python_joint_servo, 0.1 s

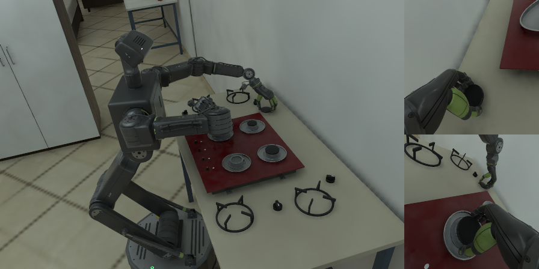R joints 95 9 -106 117 50 -58 74, 353 114 80, 0 0 -100, 66 75 1, 82, tips 15 -1 124, 21 96 125, 4 96 125, -13 92 122, -28 93 108. L joints 76 51 -91 56 112 -44 -38, 620 381 15, 0 -1 -100, -86 52 -1, 55, tips 15 -12 124, 21 -82 125, 4 -82 125, -13 -76 122, -28 -77 109. Torso joints 395. Base. Camera 374 -1249 983, -7 83 -56, 99 0 -11
right.servo_j([1.667, 0.163, -1.855, 2.039, 0.878, -1.016, 1.295])
right.gripper.move(0.082)
right.move_thumb(0.015, -0.001, 0.124)
right.move_index(0.021, 0.096, 0.125)
right.move_middle(0.004, 0.096, 0.125)
right.move_ring(-0.013, 0.092, 0.122)
right.move_little(-0.028, 0.093, 0.108)
left.servo_j([1.334, 0.886, -1.581, 0.973, 1.950, -0.763, -0.662])
left.gripper.move(0.055)
left.move_thumb(0.015, -0.012, 0.124)
left.move_index(0.021, -0.082, 0.125)
left.move_middle(0.004, -0.082, 0.125)
left.move_ring(-0.013, -0.076, 0.122)
left.move_little(-0.028, -0.077, 0.109)
torso.move(0.395)
base.move(0.000, 0.000, 0.000)

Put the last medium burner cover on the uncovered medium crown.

right.servo_j([1.667, 0.162, -1.855, 2.038, 0.879, -1.016, 1.295])
right.gripper.move(0.089)
right.move_thumb(0.015, -0.006, 0.124)
right.move_index(0.021, 0.099, 0.125)
right.move_middle(0.004, 0.099, 0.125)
right.move_ring(-0.013, 0.098, 0.122)
right.move_little(-0.028, 0.099, 0.105)
left.servo_j([1.333, 0.886, -1.581, 0.973, 1.952, -0.762, -0.663])
left.gripper.move(0.040)
left.move_thumb(0.016, -0.030, 0.122)
left.move_index(0.020, -0.072, 0.124)
left.move_middle(0.004, -0.075, 0.124)
